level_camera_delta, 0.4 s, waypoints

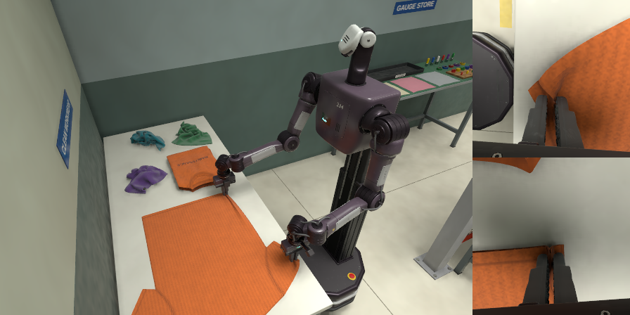R -93 1107 1163, 0 100 0, 92 0 39, 4. L 213 1106 750, 0 100 0, -92 0 -39, 9. Base. Camera 1921, -2 60 80, 100 3 0

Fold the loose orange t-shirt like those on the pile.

R501504501501500499496 L500503500500500500495
